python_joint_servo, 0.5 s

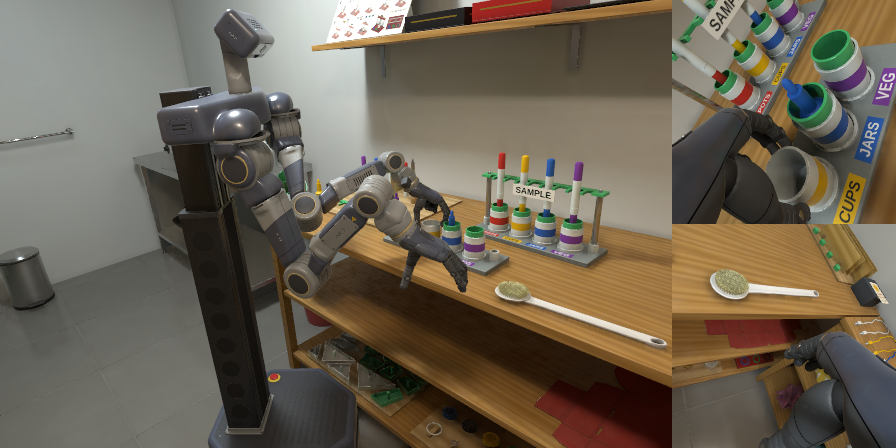R joints 12 26 15 109 10 -100 -22, 481 -321 130, 0 0 -100, 100 0 0, 96, tips 15 -12 123, 21 106 124, 4 106 125, -13 107 122, -28 104 102. L joints -63 49 77 100 -37 -70 -21, 532 139 83, 1 1 -100, -100 -10 -1, 59, tips 15 -9 124, 24 -83 125, 6 -82 126, -10 -43 56, -22 -42 51. Torso joints 574. Base. Camera 389 -1161 602, -11 93 -36, 99 8 -9
right.servo_j([0.204, 0.458, 0.256, 1.898, 0.167, -1.754, -0.388])
right.gripper.move(0.096)
right.move_thumb(0.015, -0.012, 0.123)
right.move_index(0.021, 0.106, 0.124)
right.move_middle(0.004, 0.106, 0.125)
right.move_ring(-0.013, 0.107, 0.122)
right.move_little(-0.028, 0.104, 0.102)
left.servo_j([-1.098, 0.857, 1.347, 1.741, -0.652, -1.229, -0.369])
left.gripper.move(0.059)
left.move_thumb(0.015, -0.009, 0.124)
left.move_index(0.024, -0.083, 0.125)
left.move_middle(0.006, -0.082, 0.126)
left.move_ring(-0.010, -0.043, 0.056)
left.move_little(-0.022, -0.042, 0.051)
torso.move(0.574)
base.move(0.000, 0.000, 0.000)

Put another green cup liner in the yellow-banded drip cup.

right.servo_j([0.204, 0.456, 0.256, 1.898, 0.167, -1.752, -0.388])
left.servo_j([-1.038, 0.963, 1.282, 1.935, -0.740, -1.423, -0.478])
left.gripper.move(0.072)
left.move_thumb(0.015, -0.003, 0.124)
left.move_index(0.023, -0.089, 0.125)
left.move_middle(0.006, -0.090, 0.125)
left.move_ring(-0.010, -0.040, 0.064)
left.move_little(-0.022, -0.039, 0.058)
